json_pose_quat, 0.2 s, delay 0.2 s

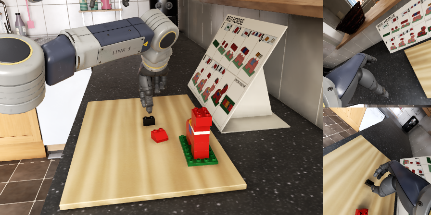R 533 -201 969, 0 0 -100, 22 97 0, 26, tips 15 26 125, 24 67 125, 6 67 126, -10 40 66, -22 39 60. L 536 147 1218, 0 0 -100, -100 0 0, 96, tips 15 12 123, 21 -106 124, 4 -106 125, -13 -107 122, -28 -104 102. Base. Camera 286 -906 1253, 35 86 -36, 92 -39 -3
{"right": {"position": [0.533, -0.201, 0.969], "rotation": [0.002, -0.113, -0.994, 0.000], "gripper": 0.026, "thumb": [0.015, 0.026, 0.125], "index": [0.024, 0.067, 0.125], "middle": [0.006, 0.067, 0.126], "ring": [-0.010, 0.040, 0.066], "little": [-0.022, 0.039, 0.060]}, "left": {"position": [0.536, 0.147, 1.218], "rotation": [0.001, 0.707, -0.707, -0.001], "gripper": 0.096, "thumb": [0.015, 0.012, 0.123], "index": [0.021, -0.106, 0.124], "middle": [0.004, -0.106, 0.125], "ring": [-0.013, -0.107, 0.122], "little": [-0.028, -0.104, 0.102]}, "base": [0.000, 0.000, 0.000]}

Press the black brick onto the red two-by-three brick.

{"right": {"position": [0.533, -0.200, 0.968], "rotation": [-0.001, -0.108, -0.994, 0.000], "ring": [-0.010, 0.040, 0.067], "little": [-0.021, 0.039, 0.059]}}
